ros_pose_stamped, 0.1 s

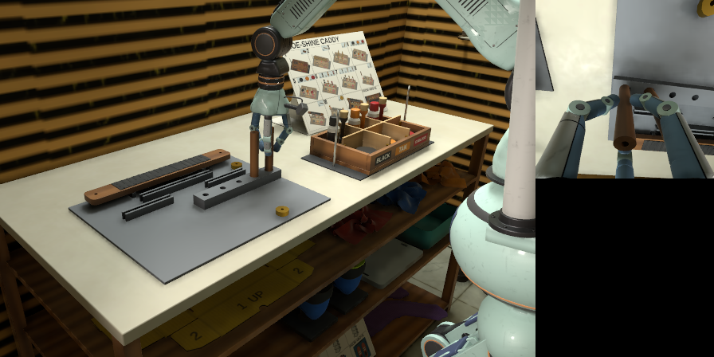R 497 157 90, 0 0 -100, 38 92 1, 19, tips 0 -17 147, 15 9 147, -15 9 147. Base. Camera -284 945 527, 64 -64 -43, -70 -71 2
pose: {position: {x: 0.4969, y: 0.1569, z: 0.0898}, orientation: {x: 0.194, y: 0.981, z: 0.003, w: 0.001}}
gripper: {position: 0.0186}
thumb: {thumb_x: 0.0000, thumb_y: -0.0171, thumb_z: 0.1469}
index: {index_x: 0.0149, index_y: 0.0086, index_z: 0.1474}
middle: {middle_x: -0.0151, middle_y: 0.0089, middle_z: 0.1470}
base: {forward: 0.0000, left: 0.0000, turn_left: 0.000}

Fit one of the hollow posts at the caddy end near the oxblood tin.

gripper: {position: 0.0023}
thumb: {thumb_x: 0.0000, thumb_y: -0.0133, thumb_z: 0.1468}
index: {index_x: 0.0100, index_y: 0.0058, index_z: 0.1459}
middle: {middle_x: -0.0107, middle_y: 0.0060, middle_z: 0.1456}
